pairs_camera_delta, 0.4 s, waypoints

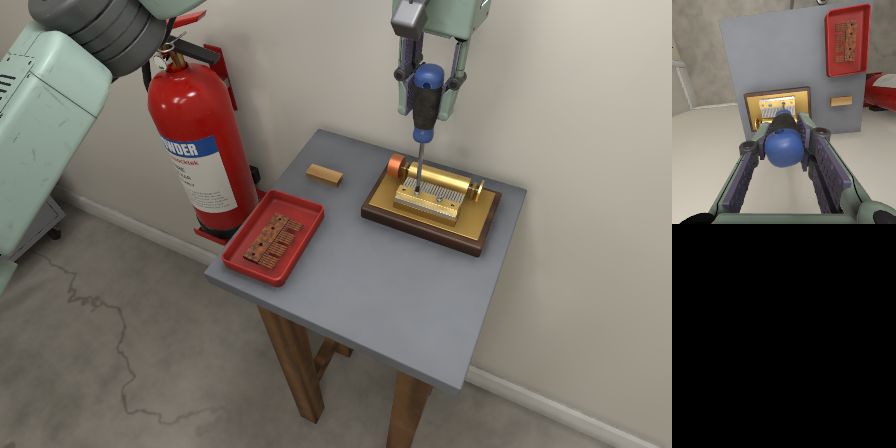R 110 -148 523, 5 62 78, -83 -40 38, 32. Base. Camera 547, -5 -62 -78

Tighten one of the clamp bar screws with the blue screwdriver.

position x=+0 y=-4 z=-5 rotation rx=-0.4 ry=-3.4 rz=-4.2 grip=-9 | base forward=+0 left=+0 turn_left=+0.0
